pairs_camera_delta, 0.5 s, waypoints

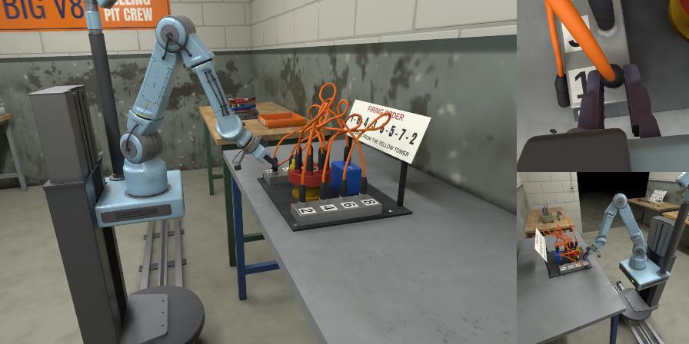R 50 -35 1201, 74 56 37, 23 31 -92, 18. Base. Camera 1297, -3 -94 -33

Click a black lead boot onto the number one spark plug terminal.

position x=+0 y=-2 z=+2 rotation rx=+0.0 ry=+0.0 rz=+0.1 grip=+15
